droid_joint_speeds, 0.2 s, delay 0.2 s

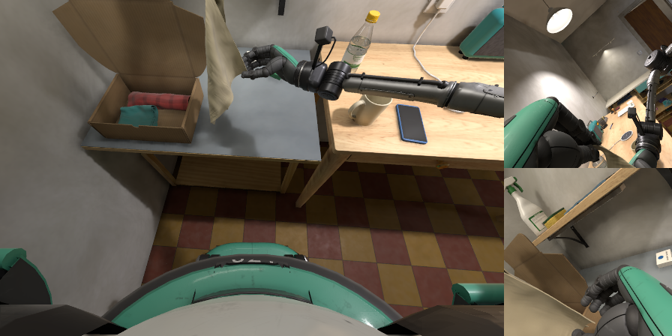R joints 85 42 -102 89 46 13 111, 587 17 217, -7 97 -25, 99 9 5, 30, tips 15 25 124, 21 69 125, 4 69 125, -13 70 121, -28 72 109. L joints 111 41 -106 66 3 68 90, 576 77 395, -2 -69 -72, 3 72 -69, 0, tips 14 -42 126, 22 -51 126, 6 -48 126, -13 -47 122, -27 -49 110. Torso joints 231. Base. Head 0 55. Camera 129 0 542, 45 0 -89, 0 -100 0

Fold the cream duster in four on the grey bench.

[0.00, 0.00, 0.00, 0.00, 0.00, 0.00, 0.00, 0.74, -0.002, 0.029, -0.001, 0.000, -0.020, 0.000, 0.000, -0.023, -0.001, 0.000, -0.025, 0.000, 0.000, -0.023, 0.000, 0.00, 0.00, 0.00, 0.00, 0.00, 0.00, 0.00, 1.00, 0.000, 0.000, 0.000, 0.000, 0.000, 0.000, 0.000, 0.000, 0.000, 0.000, 0.000, 0.000, 0.000, 0.000, 0.000, 0.000, 0.000, 0.000, 0.00, 0.00, 0.00]
